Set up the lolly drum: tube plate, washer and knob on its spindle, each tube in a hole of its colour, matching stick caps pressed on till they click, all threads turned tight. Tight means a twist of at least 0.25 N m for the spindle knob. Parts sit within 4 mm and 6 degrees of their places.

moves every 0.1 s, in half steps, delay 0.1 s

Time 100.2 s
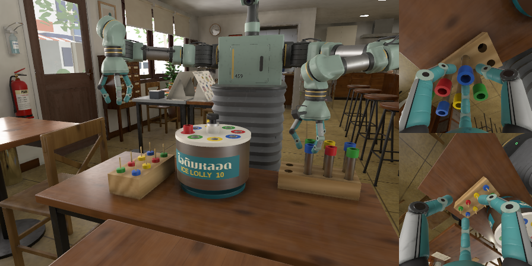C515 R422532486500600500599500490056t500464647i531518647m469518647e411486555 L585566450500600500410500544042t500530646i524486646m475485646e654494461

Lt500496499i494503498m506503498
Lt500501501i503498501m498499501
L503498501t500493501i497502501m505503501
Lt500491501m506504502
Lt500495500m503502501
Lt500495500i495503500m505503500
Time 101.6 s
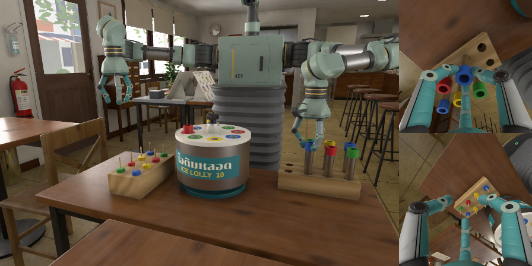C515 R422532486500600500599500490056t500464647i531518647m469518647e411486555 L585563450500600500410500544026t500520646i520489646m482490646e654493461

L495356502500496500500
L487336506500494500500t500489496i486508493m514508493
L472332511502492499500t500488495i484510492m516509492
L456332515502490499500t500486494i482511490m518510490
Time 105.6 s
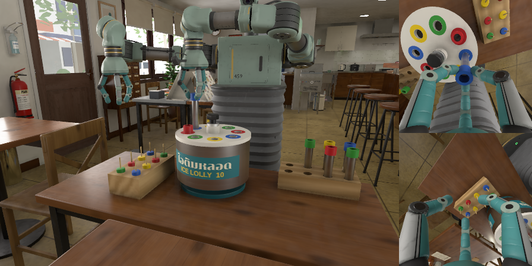C515 R422532486500600500599500490056t500464647i531518647m469518647e411486555 L492529477500600500402500518025t500520646i520489646m483490646e562470463

L502606505e491584489
L504598505e494574492
L503582503e496562495
L503558503t500489495i485508492m514506493e493546499
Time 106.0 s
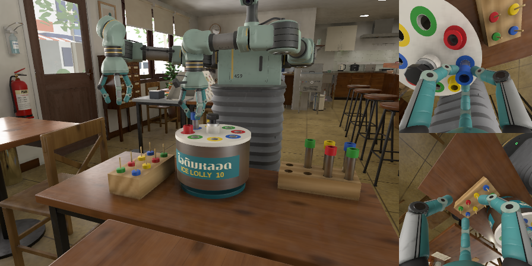C515 R422532486500600500599500490056t500464647i531518647m469518647e411485555 L492546478500600500402500518025t500520646i520489646m483490646e561482461

L503536503t500488495i484509492m515507493
L503518501
hold
hold
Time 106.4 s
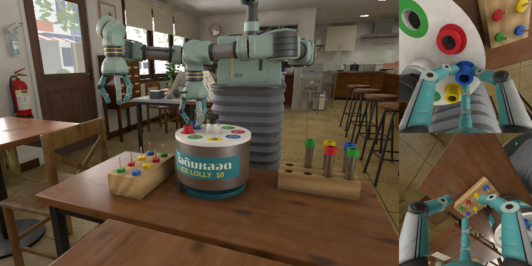C515 R422532486500600500599500490056t500464647i531518647m469518647e411485555 L492553478500600500402500518025t500519646i520489646m483490646e561488460

Lt500487494i483510491m517508491
R503496501 Lt500485493i481511490m519509490
hold
L504498500t500493497i490506496m510505496
L504496500t500501500i500500501m500500501
L504492500t500502500i501499500m499499500
L503490501t500502500i502499500m498498500
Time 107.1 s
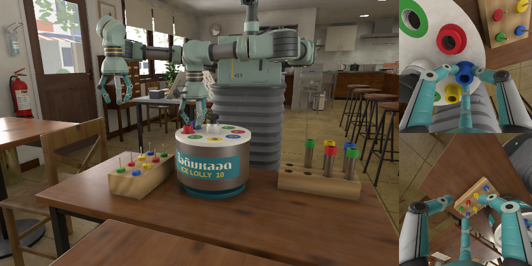C515 R422532486500600500599500490056t500464647i531518647m469518647e411485555 L492552478500600500402500518028t500521647i521488647m481490647e561488460

L503478501t500503500i503498499m497498499
L503458501t500508500i507496500m493495500
L512430501500504500500t500514500i511493500m488493500
L529402500500510500500i508495500
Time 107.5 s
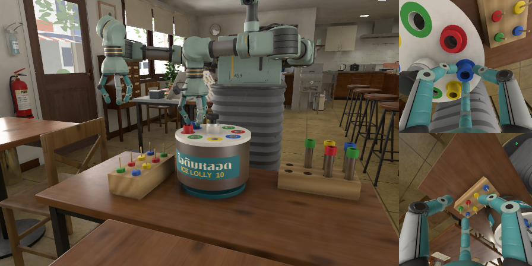C515 R422532486500600500599500490056t500464647i531518647m469518647e411485555 L492549478500600500402500518039t500527647i525486646m477487647e561486460

L559394495500516500500
L596404489500520500500
L629428483500520500500
L651454479500520500500
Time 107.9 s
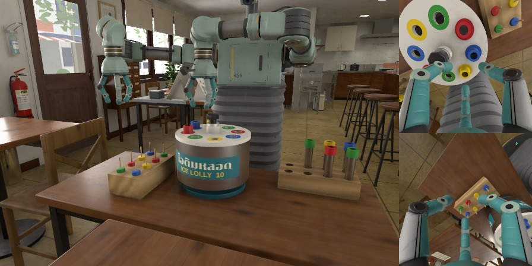C515 R422532487501600500599499490056t500464647i531518647m469518647e411485555 L502533476500600500404500526057t500537647i531482646m468482647e568475458

L662476479500522500500e648488463
L666490479501522497500e658498470
L669496480501522497500e658506480
L669498480501522497500e664502493
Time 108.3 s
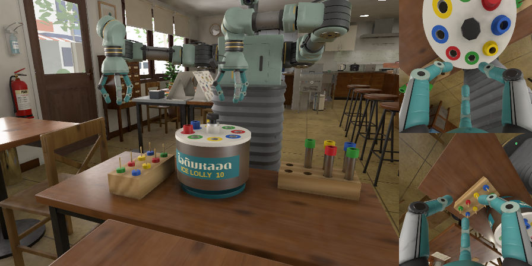C515 R422532486500600500599499490056t500464647i531518647m469518647e411485555 L528529472499600500408499538057t500537647i531482646m468482647e592471452

L669502480499522498500
L668508478500522500500
L666516479500522500500
L664526480502522499500
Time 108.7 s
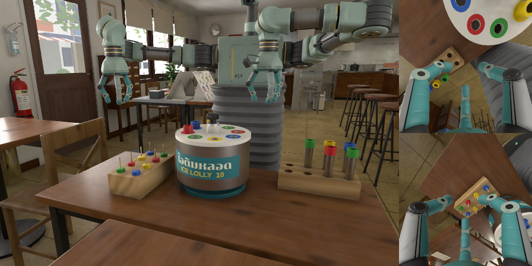C515 R422532486500600500599499490056t500464647i531518647m469518647e411486555 L556530469499600499413500549057t500537647i531482646m468482647e621471452

L658542480501522497500
L650562482501522497500
L628584486499522498500
L597602491499520498500
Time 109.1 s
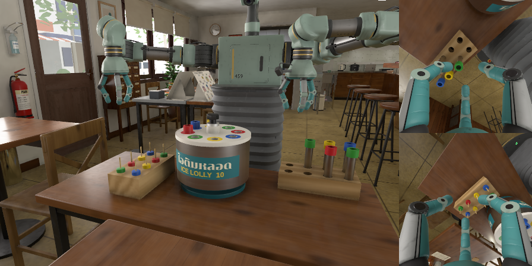C515 R422532486500600500599499490056t500464647i531518647m469518647e411486555 L581537465499600500420500560057t500537647i531482646m468482647e649476460

L562600496499516498500
L532586498
L513558500500506500500
hold
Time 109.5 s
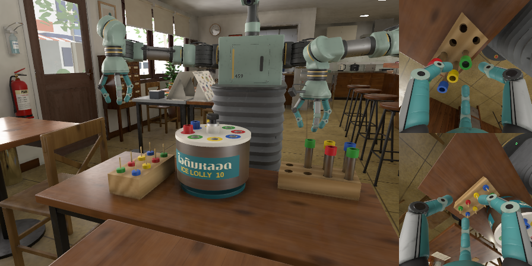C515 R422532486500600500599500490056t500464647i531518647m469518647e411486555 L591553464500600500425500567057t500537647i531482646m468482647e661485466

L501510502
L501502502
hold
hold
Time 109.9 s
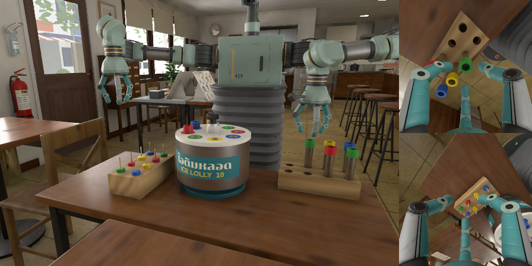C515 R422532486500600500599500490056t500464647i531518647m469518647e411486555 L591556464500600500426500567057t500537647i531482646m468482647e661487466

hold
hold
L501498502
L499498503
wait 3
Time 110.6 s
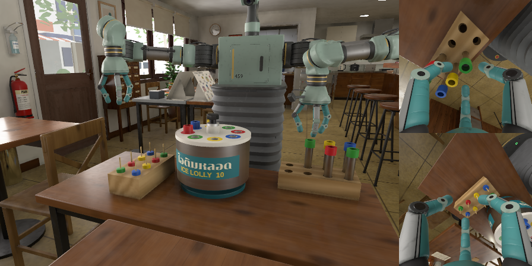C515 R422532486500600500599500490056t500464647i531518647m469518647e411486555 L591556464500600500426500567057t500537647i531482646m468482647e661488466

L500520500t500496500i497502500m504502500
L500542500t500495500i496502500m505503500
L501556502t500495500
L501554502t500496500i496502500m504502500
L501536502t500497500m504502499
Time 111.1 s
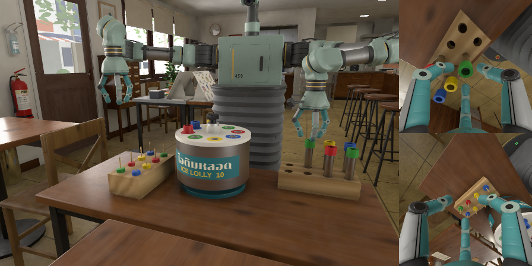C515 R422532486500600500599500490056t500464647i531518647m469518647e411486555 L591561464500600500426500567049t500532647i528484646m472484647e660491466

L501518502t500492497i491505497m510506496
Lt500498499i498501499m503502499
Lt500501501i501500501m498499501
Lt500504502
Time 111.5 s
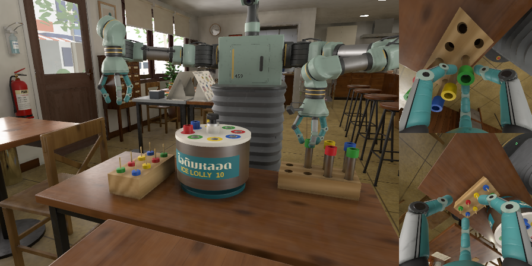C515 R422532486500600500599500490056t500464647i531518647m469518647e411486555 L591566464500600500426500567034t500526645i522487645m479488644e660493465

hold
Lt500499500i500500501m500500501
Lt500490500i492504500m508505500
Lt500497499i496502499m503502499
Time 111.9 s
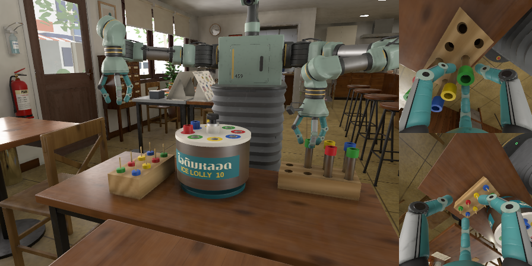C515 R422532486500600500599500490056t500464647i531518647m469518647e411486555 L591566464500600500426500567042t500529647i525486647m475486647e660493465

Lt500492497i489506496m510506496
Lt500495500i495503500m505503500
Lt500497501i497502501m503501501
Lt500498499i496502498m504502498
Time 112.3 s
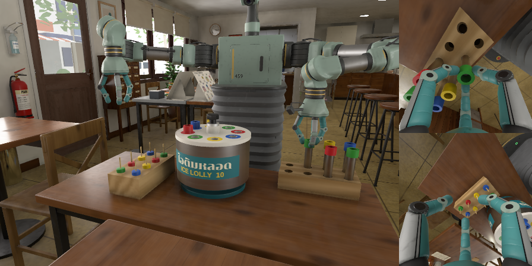C515 R422532486500600500599500490056t500464647i531518647m469518647e411486555 L591566464500600500426500567028t500522646i519489646m481489646e660493465

Lt500492495i488507493m511507493
Lt500487493i483510489m517511489
L503484501i484510491m516509491
L501460502i485509492
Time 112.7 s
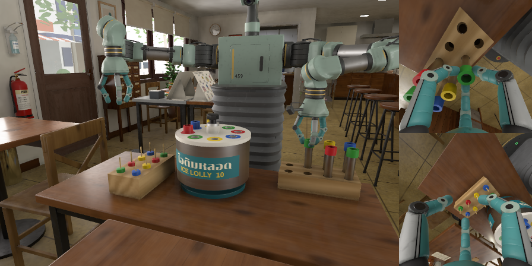C515 R422532486500600500599500490056t500464647i531518647m469518647e411486555 L591566464500600500426500567026t500522646i517490645m482490645e660493465

L501424502
L499392503m515509492
L494364501
L484348499
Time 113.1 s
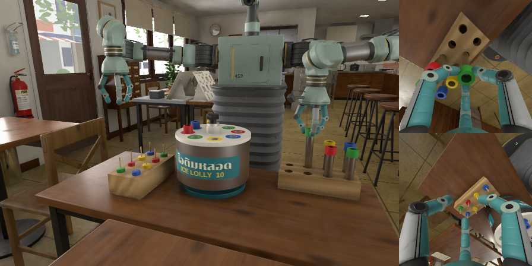C515 R422532486500600500599500490056t500464647i531518647m469518647e411486555 L591554464500600500426500567025t500522646i517490645m483490645e660488466

L463344495
L441348492
L415364488
L391382484
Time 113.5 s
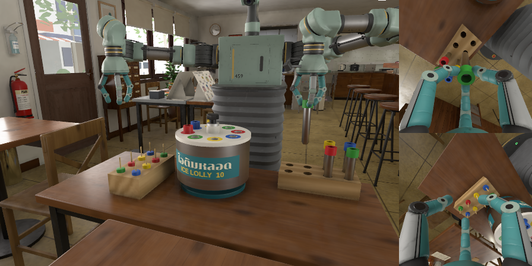C515 R422532486500600500599500490056t500464647i531518647m469518647e411486555 L584529462500600500426500567025t500522646i517490645m482490645e656474465

L370406480
L354428479
L347452478i486510492
L342468477
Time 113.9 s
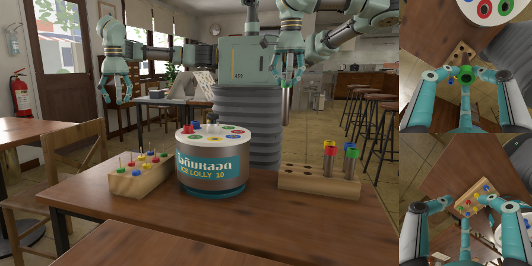C515 R422532486500600500599500490056t500464647i531518647m469518647e411486555 L562514459500600500426500567025t500522646i517490645m482490645e636462458

L340482476
L339492475
L339498475
L339500475
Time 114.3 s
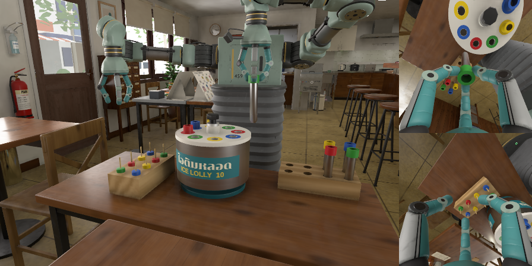C515 R422532486500600500599500490056t500464647i531518647m469518647e411486555 L536511454501600501426500567025t500522646i517490645m483490645e609458455

L341502474
L341504474
L353508477
L373512481m514510492
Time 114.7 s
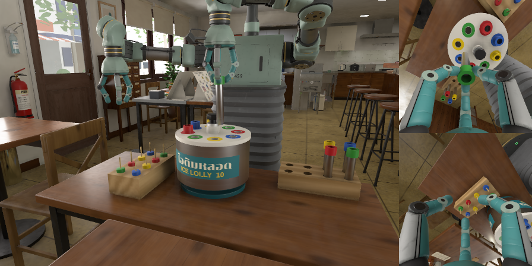C515 R422532486500600500599500490056t500464647i531518647m469518647e411486555 L509512450501600501426500567025t500522646i517490645m483490645e582458458

L410520486
L449532490
L480532494
L497522497
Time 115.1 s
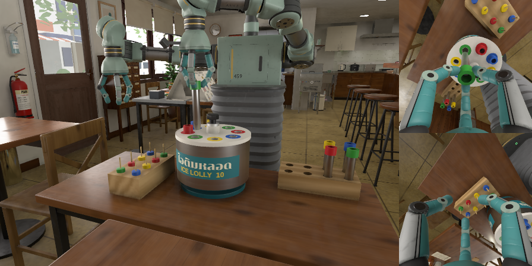C515 R421532487500600500599499490056t500464647i531518647m469518647e411485555 L493516448501600501426500567025t500522646i517490645m482490645e563461465

hold
hold
hold
Lt500487494i487510493
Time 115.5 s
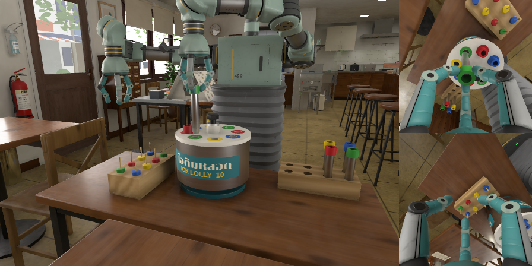C515 R422532486500600500599500490056t500464647i531518647m469518647e411485555 L493518447500600500426500567025t500522646i517490645m482490645e562463465

hold
hold
L508498503
hold
hold
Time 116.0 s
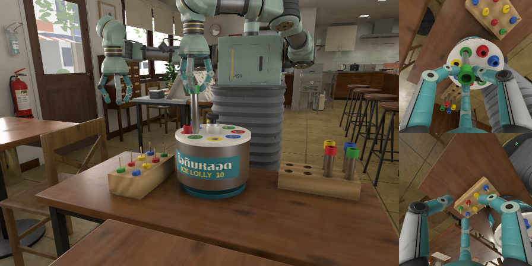C515 R422532486500600500599500490056t500464647i531518647m469518647e411486555 L493518447500600500426500567026t500522646i518490645m482490645e562463465

L505496502
hold
hold
L502510504
L498526505
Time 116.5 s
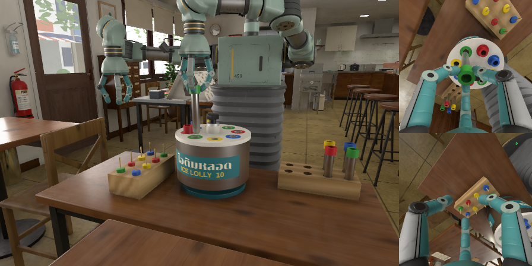C515 R422532486500600500599500490056t500464647i531518647m469518647e411486555 L493518447500600500426500567026t500522646i518490645m482490645e562463465

L498542505
L500552504
L505570502
L508588498
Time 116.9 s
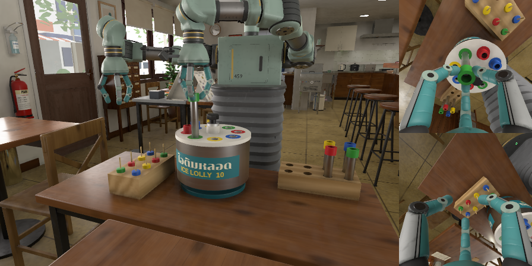C515 R422532486500600500599500490056t500464647i531518647m469518647e411486555 L493525448500600500426500567026t500522646i518490645m482490645e562467464

L508604498
L507608501
L507598501
L505580502
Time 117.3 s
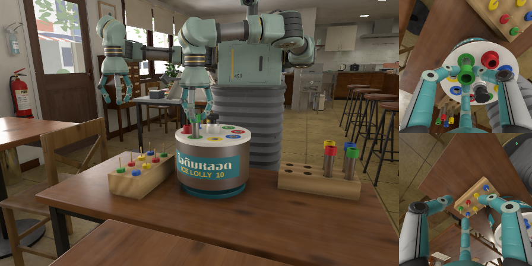C515 R422532486500600500599500490056t500464647i531518647m469518647e411486555 L493542447500600500426500567026t500522645i518490645m482490645e563477460

L505556502
L503536501i487511493m513510493
L503518503
L503506501
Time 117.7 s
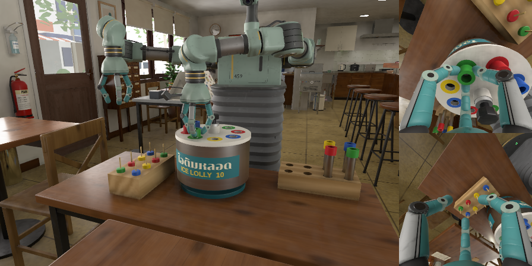C515 R422532486500600500599500490056t500464647i531518647m469518647e411486555 L494552447500600500426500567026t500522646i518491645m483490645e563484459

hold
hold
L503498503t500489496i490508495m510508495
L503494503t500496499i497503499m503503499
L503492503t500501500i501500500m499500500
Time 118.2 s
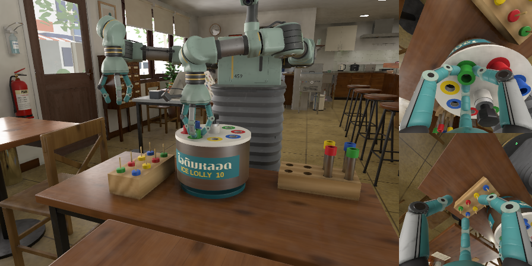C515 R422532486500600500599500490056t500464647i531518647m469518647e411486555 L494553447500600500426500567026t500522646i518491645m482490645e563485459

L503486503t500502500i502499500m498499500
L503468503t500503500i503499500m497498500e497490503
L507446501t500504500i503498500m497498500e499478503
L531426501t500511500i511493500m490494500
